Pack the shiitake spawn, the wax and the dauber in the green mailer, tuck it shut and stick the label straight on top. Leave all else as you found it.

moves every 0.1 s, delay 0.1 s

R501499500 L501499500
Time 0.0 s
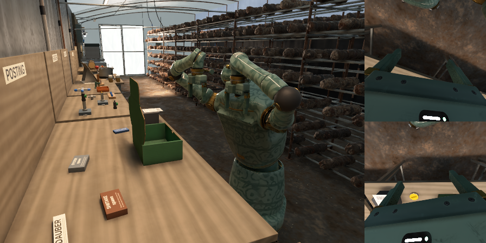C518 R522569575500600500554500416110e490542634 L563573524499600500554501416110e597547466

R501498501 L501498501
R501493501e503493503 L502494501e503493502
R502487502e506486505 L502488502e507486503
R503482502499500501500e509480506 L503482502499500501500e510480505
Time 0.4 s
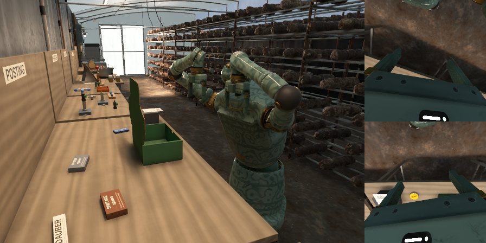C518 R522567575500600500554500416110e490541635 L563571524499600500554500416110e597546466

R502479501e510477506 L502478501e511478506
R501474501e512474506 L501474500e512474507
R501471501e513472506 L501472501e513472508
R501475501e511475505 L501475501e511475507
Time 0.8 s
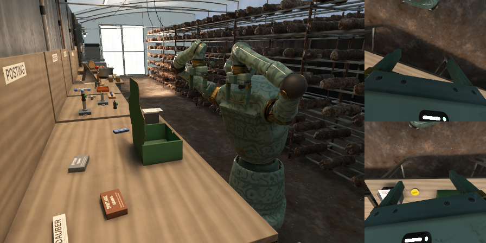C518 R523557576500600499554499416110e495531637 L564561524499600499554500416110e602535469

R500479501e510477505 L500478500e509478506
R500482500500500501500e509479504 L500481500e509480505
R501482500e508480503 L501482501500500501500e508481505
R501480500e508479503 L501481501e508480505
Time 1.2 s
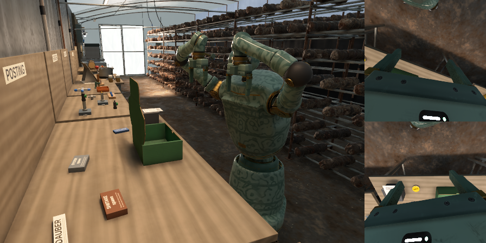C518 R523548576499600499554500416110e499520640 L564551524499600499554500416110e606525472

R500479501e508478504 L501480500e508478505
R501478501e509476504 L501477500e509476506
R500477500e510475504 L500477500e509475507
R500478500e510476503 L500478500e508476507
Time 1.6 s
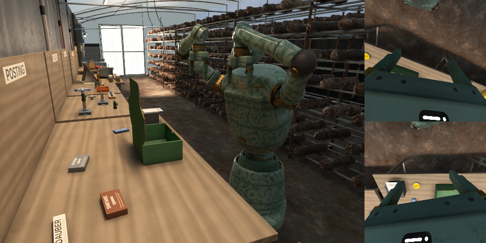C518 R523539576499600499554500416110e503511641 L564542524498600500554501416110e610516474

R500481501e508479503 L500481500e506479506
R500482500e507480503 L500481500e506479505
R500480500e508478502 L500480500500500500500e507477506
R500478500500500500500e509477502 L500479500e507477506
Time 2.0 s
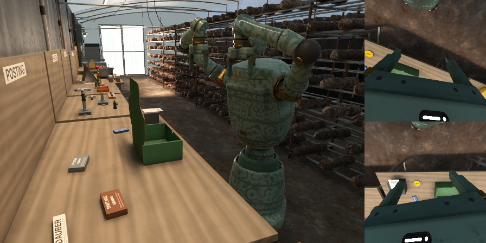C518 R523530576499600499554500416110e507501642 L564533524498600499554501416110e613506477

R500479500e508478502 L500479500e506478506
R499481500e508478502 L500480500e506478506
R499482500e507479502 L499482500e505479505
R500484500500500500500e505481502 L499485500500500499500e504480504
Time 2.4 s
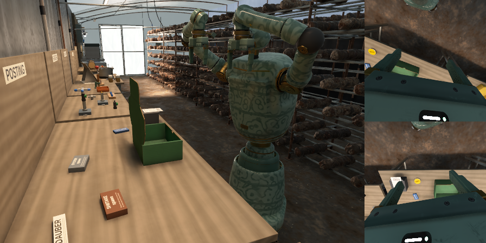C518 R522521575499600499554500416110e510491643 L564525524498600500554501416110e616496479

R500490500e503485501 L500490499e504485503
R499496500500500499500e502492500 L499495499e502493501
Le500498501
hold
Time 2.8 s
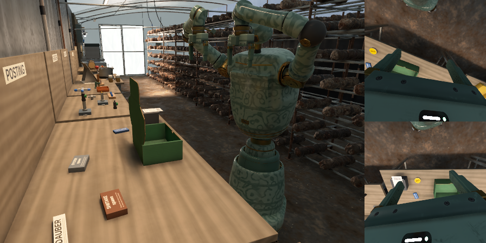C518 R522518575500600500555499416110e512485644 L563521524499600500554500416110e617490481

hold
hold
R501499500
L501500501501500500500
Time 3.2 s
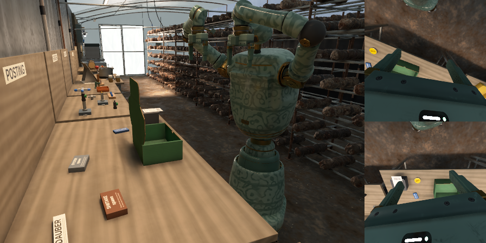C518 R522518575500600499554499416110e512485644 L563521524499600500554500416110e617490481

R500499500 L500500502
L499500503502499501500e500500500
L498501506504498502500e502500499
L498502509506497502500e502502498
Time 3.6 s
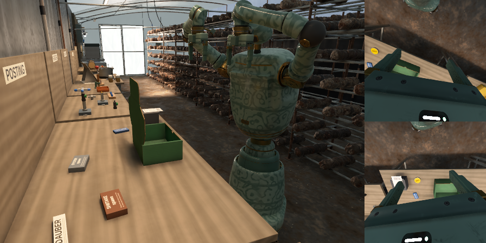C518 R522518575500600499554499416110e512485644 L563522525499600502555503416110e617490481

L497502511508496502500e503503497
L496501514509496502500e502503497
L496501517511494502500e501504497
L496500521514493502500e502505496
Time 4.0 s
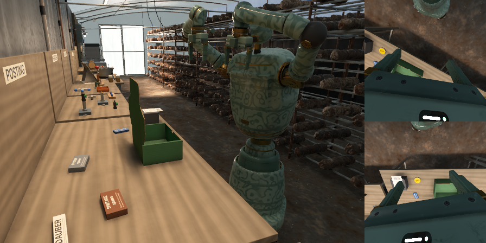C518 R522518575500600499554499416110e512485644 L561522530495599514559514421110e618491480

L495498524517491501500e503506495
L494495527520489501500e503506495
L493492531523487499500e504506495
L493487533525485498500e504507495
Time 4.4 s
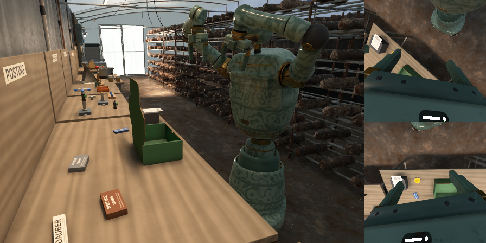C518 R522518575500600499554499416110e512485644 L559522541490592539569534437110e619493478

L492481534528483496500e504508494
L491475533532481493500e505508494
L489469531535479489500e506509493
L487463527537477486500e505510493
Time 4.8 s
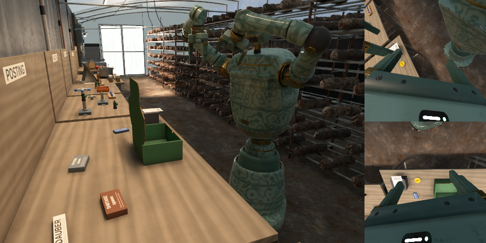C518 R522518575500600499554499416110e512485644 L555513555483569570585546475110e620496476

L483458520539476483500e506510493
L480454512541475479500e506511493
L475453502544475475500e505512493
L471455490546475473500e506512493
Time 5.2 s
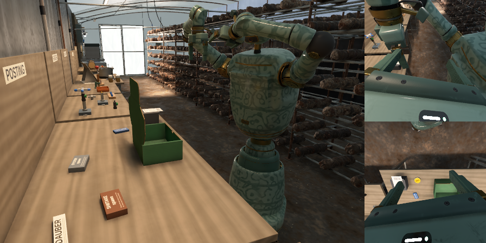C518 R522518575500600499554499416110e512485644 L547495562467528590594518529110e622499473

L467458478548475470500e508511493
L464466467549476468500
L461476456550476466500
L461490448551476465500
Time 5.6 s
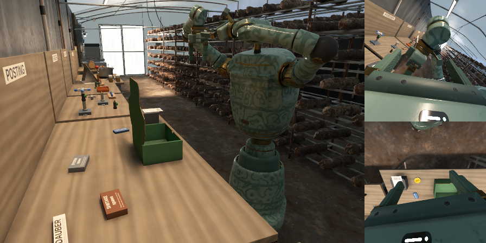C518 R522518575500600499554499416110e512485644 L532479552439488578570447547110e625504471

L463506444550476464500
L465521443549475464500
L469534442547474464500
L476547443545474464500e501502499
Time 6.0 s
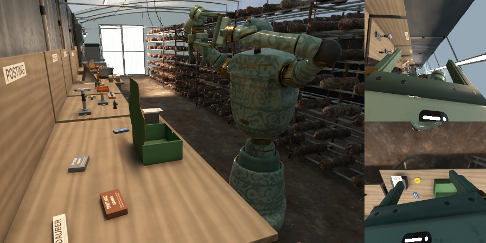C518 R522518575500600499554499416110e512485644 L516483528409486539516401503110e627506469

L487554445543474466500e502502499
L497561447542472466500e503501499
L508562452540471468500e502502499
L517564457538470469500
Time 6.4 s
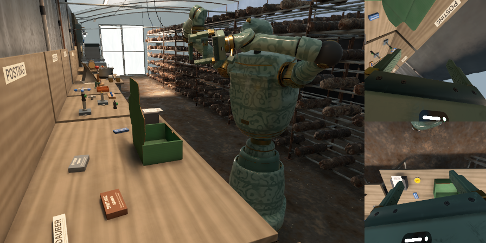C518 R522518575500600499554499416110e512485644 L511507504403523503480422441110e628507469

L525561465534471470500
L532557472531471471500e502500500
L538552479528472472500e503500500
L541547485524473474500e503500500
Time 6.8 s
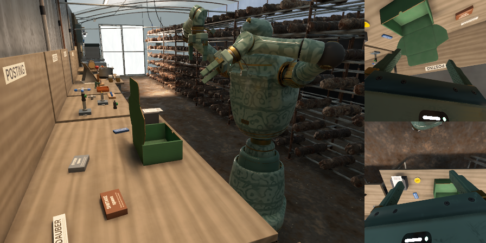C518 R522518575500600499554499416110e512485644 L522533490425564487490470405110e629508468

L542539490520475475500e503499500
L543535493518477476500e503502499
L542529495515479477500e504501499
L540524496512481479500e502500500
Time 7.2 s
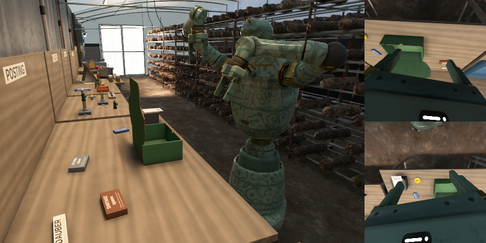C518 R522518575500600499554499416110e512485644 L540550486457590489520498402110e632509468

L537519497510483480500e503499500
L534515498508485482500e502500500
L529511498506488485500e502500500
L525508498505490487500e501500500
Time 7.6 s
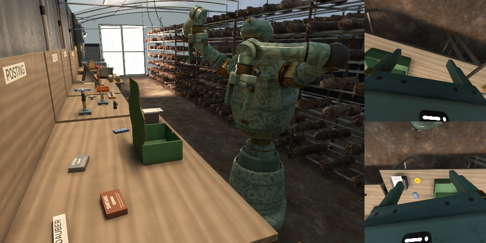C518 R522518575500600499554499416110e512485644 L555559484485599496543503410110e633510468

L521505499504492490500e502500500
L516503500502494492500e501500500
L510502500501496495500
L505501500501498497500
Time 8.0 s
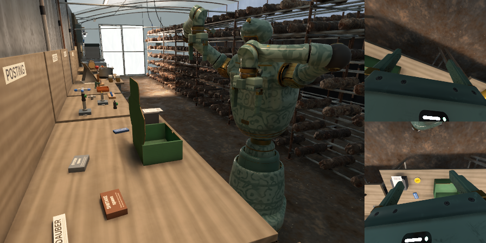C518 R522518575500600499554499416110e512485644 L563561484498600499553500415110e635510468

hold
hold
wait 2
R502500499
R503501498499501498500
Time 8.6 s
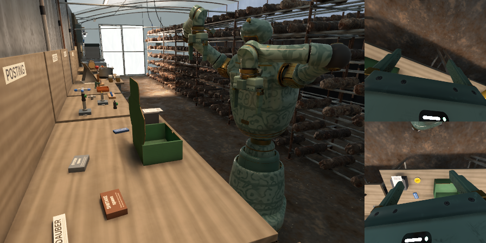C518 R522518575500600499554499416110e512485644 L564561484500600500554500416110e634510468

R504502497497502497500e498502502
R505503496496502495500e499501504
R508503494495503494500e498502504 L500499501
R510503491494504492500e497504504
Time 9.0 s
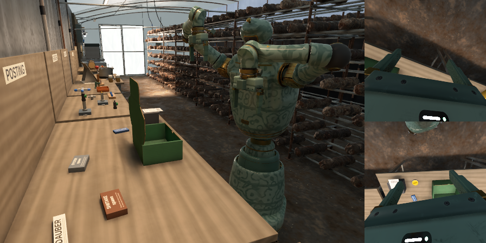C518 R524519573506600495552493415110e512486645 L564561484500600500554500416110e634510468

R512503489492505490500e496506505
R514502488492506488500e495507506
R517500487491508486500e495507506
R520497485490510483500e495507507
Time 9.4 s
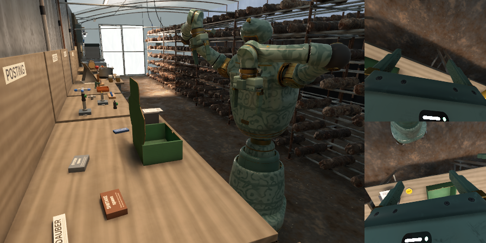C518 R529520568520596483542476413110e510488646 L564561484500600500554500416110e634510468

R521494483490512480500e495508508
R522490481490514477500e495508507
R522485480490516473500e494510509
R520479480491518470500e494511510
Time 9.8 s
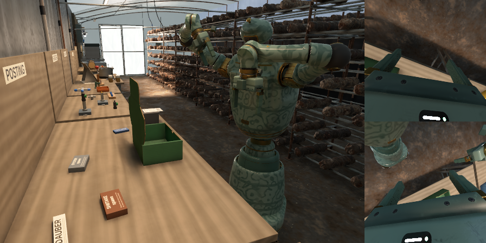C518 R538517560544583464514454412110e508491649 L564561484500600500554500416110e634510468

R517474479493520466500e494512510
R512468478494523462500e495511511
R505463477496525459500e494513512
R495460479498525456500e494514512
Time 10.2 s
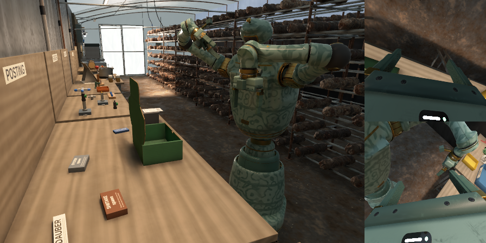C518 R544505551563550440462452421110e506495654 L564561484500600500554500416110e634510468

R483459480500526451500e495514513
R470462481502527448500e495515513
R458467484504528446500e496514513
R448476488505528444500e497514515
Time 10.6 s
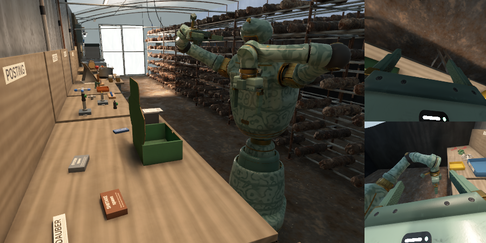C518 R535488542555506416416502445110e504501658 L564561484500600500554500416110e634510468

R439489492506528442500
R430504497507528440500
R427519503508528440500
R429535511509528440500
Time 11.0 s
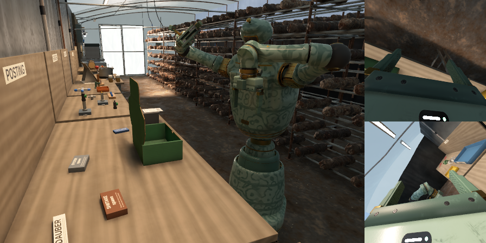C518 R508486539511486402437575482110e503506664 L564561484500600500554500416110e634510468

R434549518509529440500e499515513
R443562526510530442500e499516512
R454572533512530445500e501512513
R468578541513530448500e502511512
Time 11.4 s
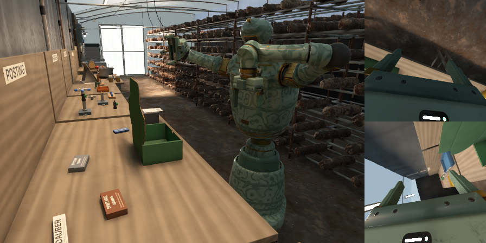C518 R481508548466511407517598506110e502513670 L564561484500600500554500416110e634510468

R481581547515531451500e502511511
R494577551516531455500e502510510
R506573555517531458500e504508510
R516564556517530461500e502508509
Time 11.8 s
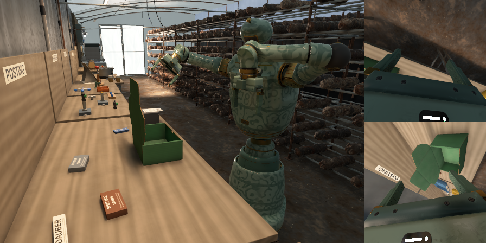C518 R474542568455559433580561500110e503518676 L564561484500600500554500416110e634510468

R522552554517529465500e501507506
R524540550516529468500e501505504
R524527542514528473500e500503502
R522517535512526478500e500502501
